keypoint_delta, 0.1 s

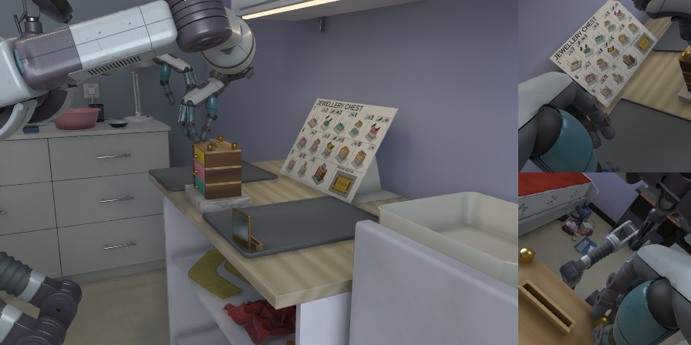R -174 206 1336, -5 100 1, -85 -4 -53, 6, tips 21 46 152, 34 71 155, 9 73 154. L -272 118 1597, 5 100 0, -100 6 8, 28, tips 22 -34 153, 34 -83 155, 9 -82 154. Base. Camera 388, 0 23 97, 100 0 0

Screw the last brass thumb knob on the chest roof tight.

R500499495501500494504500520t503520493i497488495m500490496 L500500500495499501504499500t500500500i500500500m500500500 B500500500
